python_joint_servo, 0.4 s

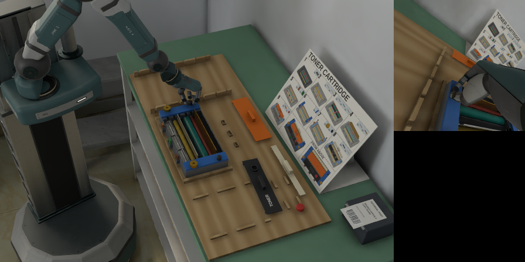R joints -61 31 121 -8 4, 293 461 81, -4 0 -100, 53 85 -2, 4, tips 16 33 124, 15 61 126, 6 44 66. Torso joints 674. Base. Camera 1509 -341 1386, -58 40 -71, 57 82 0
arm.servo_j([-1.069, 0.545, 2.112, -0.139, 0.065])
arm.gripper.move(0.004)
arm.move_thumb(0.016, 0.033, 0.124)
arm.move_index(0.015, 0.061, 0.126)
arm.move_middle(0.006, 0.044, 0.066)
torso.move(0.674)
base.move(0.000, 0.000, 0.000)

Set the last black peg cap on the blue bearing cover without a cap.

arm.servo_j([-1.070, 0.545, 2.113, -0.139, 0.065])
arm.gripper.move(0.010)
arm.move_thumb(0.016, 0.029, 0.124)
arm.move_index(0.015, 0.064, 0.126)
arm.move_middle(0.006, 0.044, 0.068)
